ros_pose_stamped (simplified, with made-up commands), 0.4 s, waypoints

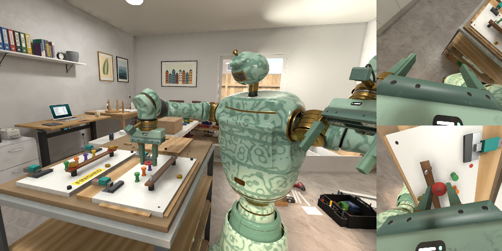R 561 -89 120, -1 -1 -100, 66 -75 0, 34. L 369 372 254, 54 -22 -81, -38 -92 -1, 110. Base. Camera 809 489 376, -57 -80 -20, -81 58 2
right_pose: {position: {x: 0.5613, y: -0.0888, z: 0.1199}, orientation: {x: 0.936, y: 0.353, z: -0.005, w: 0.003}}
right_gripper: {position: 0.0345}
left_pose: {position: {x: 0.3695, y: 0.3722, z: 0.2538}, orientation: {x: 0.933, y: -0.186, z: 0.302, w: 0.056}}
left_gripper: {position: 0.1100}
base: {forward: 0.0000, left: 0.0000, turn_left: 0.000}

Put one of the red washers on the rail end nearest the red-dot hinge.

right_pose: {position: {x: 0.5720, y: -0.0446, z: 0.1090}, orientation: {x: 0.924, y: 0.383, z: 0.000, w: -0.002}}
right_gripper: {position: 0.0246}
left_pose: {position: {x: 0.3696, y: 0.3722, z: 0.2536}, orientation: {x: 0.933, y: -0.186, z: 0.302, w: 0.056}}
base: {forward: 0.0000, left: 0.0001, turn_left: 0.000}
